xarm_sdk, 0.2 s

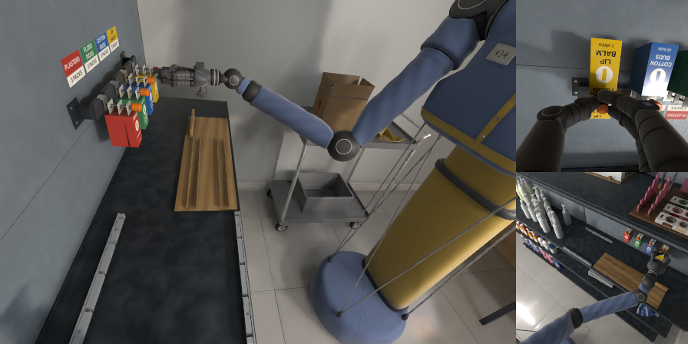R 1041 -515 258, 100 -3 2, 3 100 0, 4, tips 0 -15 176, 15 2 173, -15 20 179. Base. Camera 974 444 583, -29 -73 -63, -96 25 14
arm.set_servo_cartesian([1040.9, -515.5, 258.3, -14.8, 89.1, -16.7])
arm.set_gripper_position(23)
arm.move_thumb(0.0, -15.2, 176.0)
arm.move_index(15.2, 2.3, 172.9)
arm.move_middle(-15.2, 20.4, 178.9)
base.move(0.0, 0.0, 0.0)

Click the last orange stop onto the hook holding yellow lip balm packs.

arm.set_servo_cartesian([1038.8, -515.5, 257.9, -17.3, 89.0, -19.1])
arm.set_gripper_position(34)
arm.move_thumb(0.0, -16.7, 175.5)
arm.move_index(15.2, 4.8, 172.8)
arm.move_middle(-15.2, 22.5, 178.5)
base.move(-0.1, -0.1, 0.0)
